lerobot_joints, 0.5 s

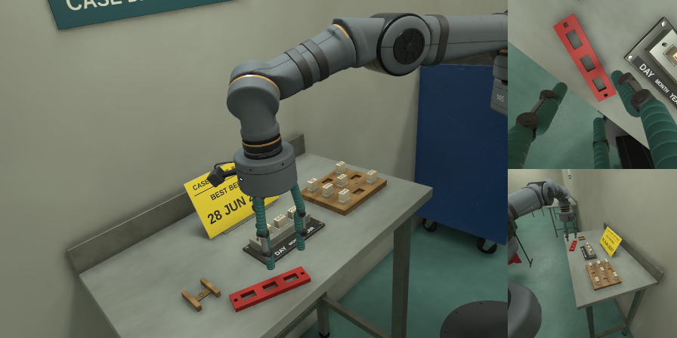R joints -34 19 75 30 -26 89 134, 691 220 99, -1 -1 -100, 57 -82 0, 67. Torso joints 858. Base. Camera 681 768 529, 5 -90 -43, -99 1 -15
{"j1.pos": -33.6, "j2.pos": 18.6, "j3.pos": 75.4, "j4.pos": 30.5, "j5.pos": -26.4, "j6.pos": 89.0, "j7.pos": 134.2, "grip.pos": 53, "t1.pos": 858.0, "forward.pos": 0.0, "left.pos": 0.0, "turn_left.pos": 0.0}

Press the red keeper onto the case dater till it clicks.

{"j1.pos": -33.4, "j2.pos": 17.8, "j3.pos": 83.2, "j4.pos": 25.3, "j5.pos": -24.9, "j6.pos": 85.4, "j7.pos": 150.0, "grip.pos": 63, "t1.pos": 858.0, "forward.pos": 0.0, "left.pos": 0.0, "turn_left.pos": 0.0}
